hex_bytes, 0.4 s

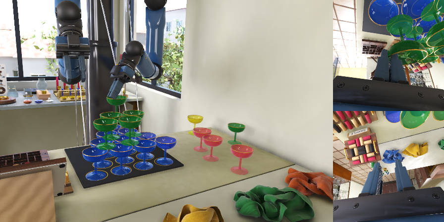R -260 98 771, 24 84 -49, 90 -1 43, 28. L -205 199 1023, -33 81 -49, 64 -19 -74, 7. Base. Camera 1070, 1 24 97, 100 -4 0

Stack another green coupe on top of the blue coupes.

8027FA7F9800800800B3D7C880185F82A7ED833FFF800800800
